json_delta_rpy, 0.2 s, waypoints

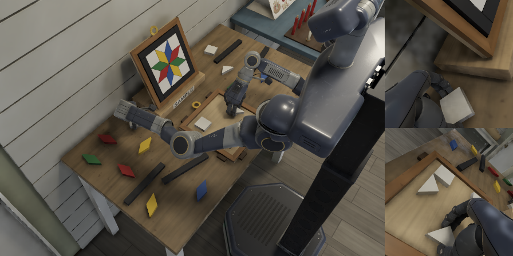R 371 -77 26, 1 -2 -100, -1 100 -2, 30, tips 15 22 125, 25 66 126, 6 68 125, -10 41 58, -22 41 53. L 687 238 17, 0 0 -100, -75 66 0, 54, tips 15 -11 125, 24 -80 125, 6 -80 125, -10 -41 66, -21 -39 59. Base. Camera -108 822 1243, 37 -46 -80, -78 -62 0

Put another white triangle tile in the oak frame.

{"right": {"position": {"x": 0.3, "y": -0.2, "z": 2.6}, "grip": 0.38, "thumb": {"thumb_x": 0.0, "thumb_y": -4.0, "thumb_z": 0.0}, "index": {"index_x": 0.0, "index_y": 4.0, "index_z": 0.0}, "middle": {"middle_x": 0.0, "middle_y": 4.0, "middle_z": 0.0}, "ring": {"ring_x": -0.1, "ring_y": -0.4, "ring_z": -0.2}, "little": {"little_x": 0.6, "little_y": -0.5, "little_z": 0.4}}, "left": {"position": {"x": -0.2, "y": -0.7, "z": -0.2}, "grip": 0.48, "thumb": {"thumb_x": -0.8, "thumb_y": -3.2, "thumb_z": 0.0}, "index": {"index_x": 0.0, "index_y": 5.0, "index_z": 0.0}, "middle": {"middle_x": 0.0, "middle_y": 5.0, "middle_z": 0.0}, "ring": {"ring_x": -0.1, "ring_y": 0.0, "ring_z": -0.1}, "little": {"little_x": 0.7, "little_y": -0.3, "little_z": -0.1}}, "base": {"forward": -0.1, "left": 0.0, "turn_left": 0.0}}
